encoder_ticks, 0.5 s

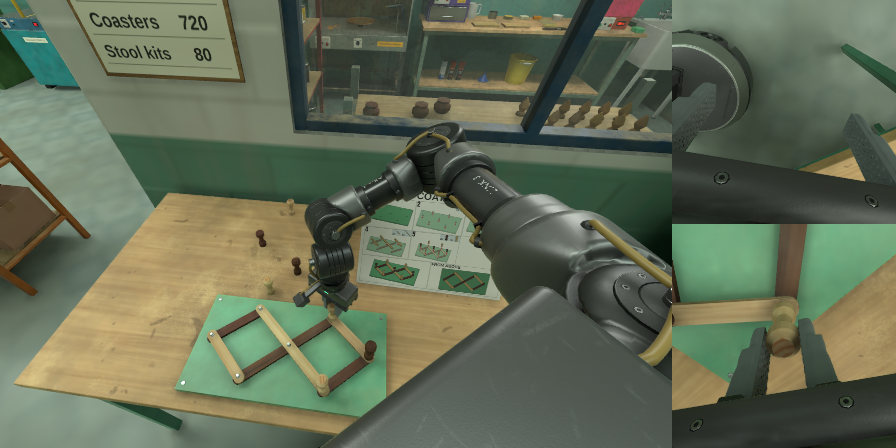R joints 78 32 -111 110 -67 -19 -124, 421 -220 97, 0 0 -100, 94 35 0, 25. L joints 93 74 -122 125 -65 -16 -125, 331 450 163, 0 0 -100, 99 13 0, 110. Torso joints 893. Base. Camera 118 -42 770, 59 -36 -72, -52 -85 0
2931,2407,781,3302,1286,1828,641,25,3105,2887,662,3471,1305,1870,625,110,893,0,0,2048

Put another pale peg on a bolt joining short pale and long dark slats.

2909,2411,809,3292,1267,1820,890,0,3105,2886,662,3471,1305,1871,626,110,893,0,0,2048
